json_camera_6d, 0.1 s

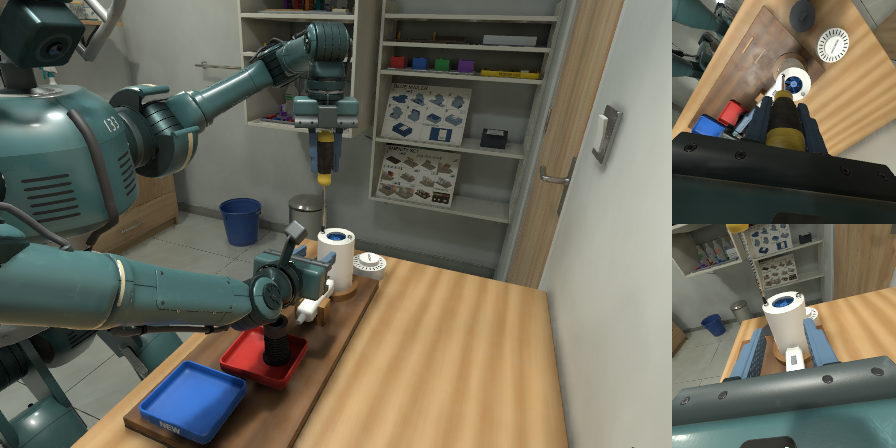R -35 56 705, 35 -23 91, 93 19 -31, 46. L -21 -110 744, -3 90 43, 99 -2 12, 29. Base. Camera 508, 3 -90 -43
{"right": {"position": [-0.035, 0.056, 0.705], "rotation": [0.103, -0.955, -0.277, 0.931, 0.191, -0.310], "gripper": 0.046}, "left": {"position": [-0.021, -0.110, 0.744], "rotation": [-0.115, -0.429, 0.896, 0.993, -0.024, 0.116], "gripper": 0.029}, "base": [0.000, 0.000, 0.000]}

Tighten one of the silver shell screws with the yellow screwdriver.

{"right": {"position": [-0.036, 0.055, 0.705], "rotation": [0.103, -0.955, -0.277, 0.931, 0.191, -0.310], "gripper": 0.046}, "left": {"position": [-0.021, -0.110, 0.745], "rotation": [0.397, -0.389, 0.831, 0.917, 0.188, -0.351], "gripper": 0.018}, "base": [0.000, 0.000, 0.000]}
